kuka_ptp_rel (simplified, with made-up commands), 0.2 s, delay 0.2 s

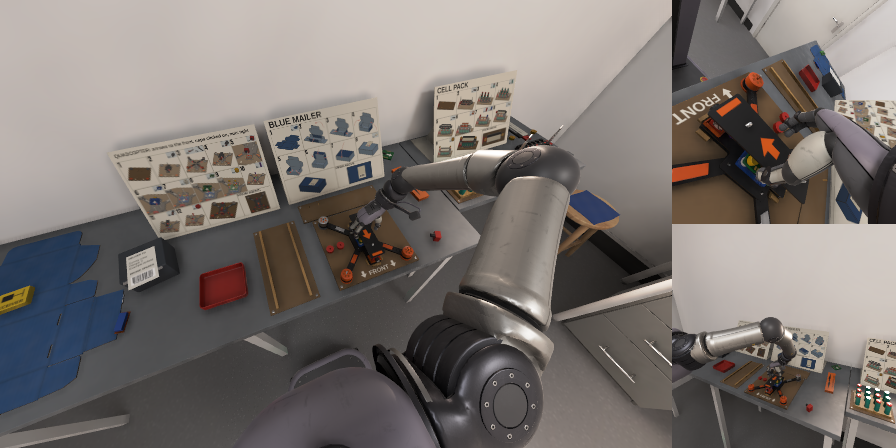R joints 120 54 18 89 -14 -49 -112, 441 -262 69, 0 0 -100, 1 100 0, 59, tips 12 4 104, 20 75 105, 6 75 105, -8 34 55. Torso joints 813. Base. Head -22 55. Camera 118 -29 665, 53 -21 -82, -38 -93 0

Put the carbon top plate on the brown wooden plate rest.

PTP_REL {A1 -0.06, A2 -0.07, A3 0.06, A4 -0.07, A5 0.04, A6 -0.02, A7 0.02}
GRIP(47.0)
SET_thumb({thumb_x 0.0, thumb_y 2.8, thumb_z 0.0})
SET_index({index_x 0.0, index_y -4.0, index_z 0.0})
SET_middle({middle_x 0.0, middle_y -3.4, middle_z 0.0})
